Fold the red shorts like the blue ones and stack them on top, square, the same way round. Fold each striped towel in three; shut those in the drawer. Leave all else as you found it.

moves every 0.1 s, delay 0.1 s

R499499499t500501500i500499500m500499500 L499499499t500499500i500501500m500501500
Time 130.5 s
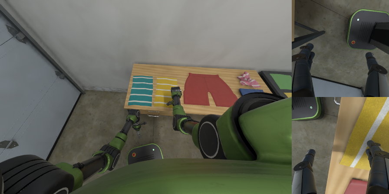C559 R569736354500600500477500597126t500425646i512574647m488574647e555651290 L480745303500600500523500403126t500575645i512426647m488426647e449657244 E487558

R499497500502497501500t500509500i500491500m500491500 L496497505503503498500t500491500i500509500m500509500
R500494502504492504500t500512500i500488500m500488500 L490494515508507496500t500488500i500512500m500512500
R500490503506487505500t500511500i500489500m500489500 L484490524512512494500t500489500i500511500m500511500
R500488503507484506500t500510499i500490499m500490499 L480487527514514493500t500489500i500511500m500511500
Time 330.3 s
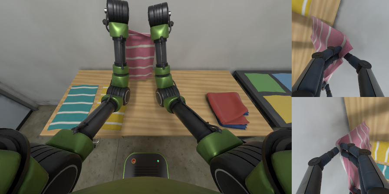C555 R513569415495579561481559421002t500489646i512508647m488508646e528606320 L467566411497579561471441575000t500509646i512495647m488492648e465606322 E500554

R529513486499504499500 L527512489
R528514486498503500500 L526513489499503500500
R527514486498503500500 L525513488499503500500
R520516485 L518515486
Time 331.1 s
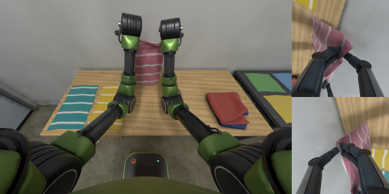C555 R527580406499581559477557421002t500489646i512508647m488508646e535618315 L480576404500581559475443578000t500509646i512495647m488492648e471615315 E500554

R501523481499500500500 L499523481
R501523479498500500500 L499523478498500501500
R501523477 L499524476
R500524475498501500500 L499525474498499501500
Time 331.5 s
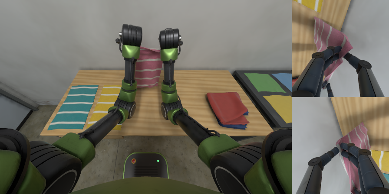C555 R527588400499582558477556420002t500489646i512508647m488508646e535625310 L481584398500582557475444579000t500509646i512495647m488492648e471622310 E500554

R500524474498501500500 L499526473498499500500
R500525474497500500500 L499525473498499500500
R501525474 L500525473497500500500
R501525474497500500500 L500525473
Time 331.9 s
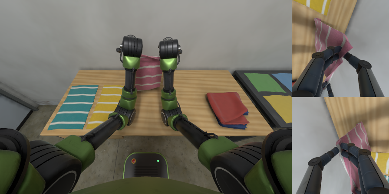C555 R527595392499583556477554419002t500489646i512508647m488508646e536632304 L481592389500583556475446580000t500509646i512495647m488492648e470630304 E500554

R501524474 L500525473497500500500
R501524474498501499500 L499526473
R501524474498500499500 L499526473498500500500
R500524474497500500500 L499526473498500501500
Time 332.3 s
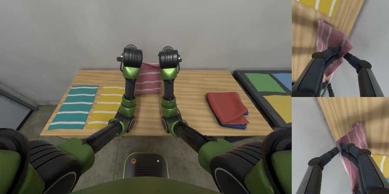C555 R527604384499584554477552418002t500489646i512508647m488508646e537639296 L481600381500584554475448582000t500509646i512495647m488492648e469637296 E500554

R500524474 L499525473497500501500
R500525474497500500500 L499525474
R501525474 L500525474497499500500
R501525474497501499500 L500526473497499500500
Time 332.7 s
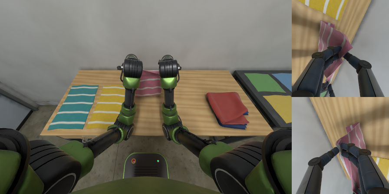C555 R527612376499586552477550417002t500489646i512508647m488508646e539645288 L481609373500586552475450583000t500509646i512495647m488492648e467643288 E500554

R501524474 L500526473497500500500
R500524475497500500500 L499526473497500500500
R500524475497500500500 L499526473497500500500
R500525475497500500500 L499526473497500500500
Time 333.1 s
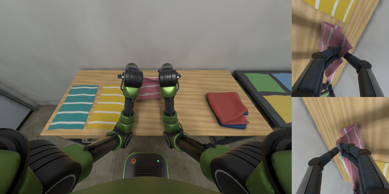C555 R527620368500587550477548415002t500489646i512508647m488509646e541651279 L481617364500587549475452584000t500509646i512495647m488492648e465649279 E500554

R501525474497500500500 L499526473497500500500
R501525474497500500500 L500525473497500500500
R501524474 L500525473497499500500
R500525474497500500500 L500526473497499501500
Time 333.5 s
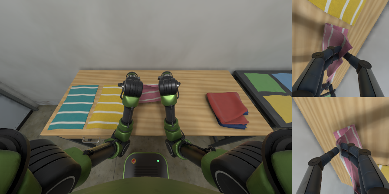C555 R528628360499588547477545414002t500489646i512508647m488509646e543655269 L481626356500588547475455586000t500509646i512495647m488492648e461654270 E500554

R500525474 L499526474497500501500
R500525475497500499500 L499526474497500500500
R500524476496501499500 L499526476496500500500
R500524477496501500500 L500526476496500500500
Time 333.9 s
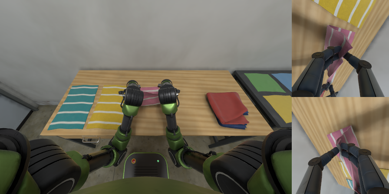C555 R528636352499590544477543413002t500489646i512508647m488509646e547658259 L481634348500590544475457587000t500509646i512495647m488492648e457657260 E500554

R501525477495500500500 L500526477496500500500
R501525477496500500500 L500526476496500500500
R501523477496500500500 L499524477496500500500
R500516483 L499517483
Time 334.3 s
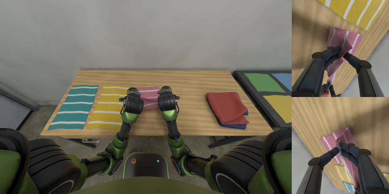C555 R528645345499592540477539411002t500489646i512508647m488509646e550660250 L481643340500592540475461589000t500509646i512495647m488492648e452659251 E500554

R500509490
hold
hold
hold
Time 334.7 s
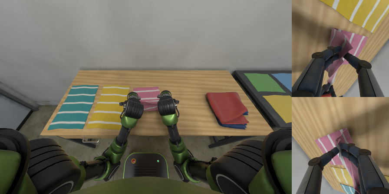C555 R528649341499593538477537410002t500489646i512508647m488509646e553660245 L481647336500592538475463590000t500509646i512495647m488492648e449660247 E500554

hold
hold
hold
R501508495498500499500 L500506494498500501500
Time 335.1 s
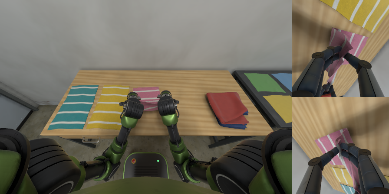C555 R528649341499593538477537410002t500489646i512508647m488509646e553660245 L481647336500593538475463590000t500509646i512495647m488492648e449660247 E500554

R501515491496500499500 L500512490496500501500
R501522488495500500500 L500517486495500500500
R501523486495500500500 L500518484495500500500
R502524486495500500500 L500518483495499500500
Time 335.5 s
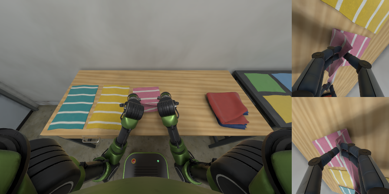C555 R528653339500594535477534409002t500489646i512508647m488509646e554660243 L481650334500594535475466591000t500509646i512495647m488492648e448660245 E500554

R501523488495500500500 L500517485494499500500
R501519496493500500500 L499515496493500500500
R500514507491500500500 L499512508491500500500
R500510515490500500500 L498510518490500500500
